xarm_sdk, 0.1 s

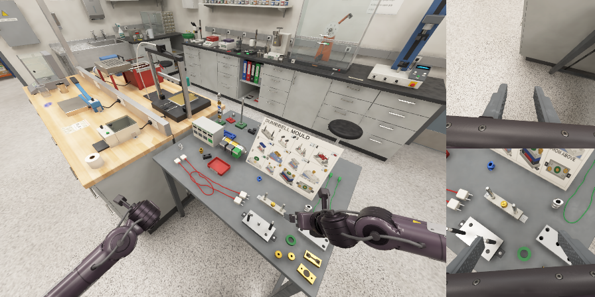R 382 -330 187, 54 -7 -84, -13 -99 0, 110. L 434 278 167, 34 44 -83, 79 -61 0, 39. Base. Camera 129 -11 792, 73 -7 -68, -10 -100 0
right.set_servo_cartesian([381.7, -330.1, 186.5, -180.0, -33.1, -7.7])
right.set_gripper_position(850)
left.set_servo_cartesian([434.3, 278.0, 166.7, 179.8, -34.0, 52.5])
left.set_gripper_position(301)
base.move(0.0, 0.0, 0.0)

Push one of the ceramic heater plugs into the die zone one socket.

right.set_servo_cartesian([384.4, -328.7, 186.1, -180.1, -33.0, -7.7])
left.set_servo_cartesian([436.8, 279.1, 165.4, 180.0, -33.8, 52.4])
base.move(25.6, 10.5, -1.9)
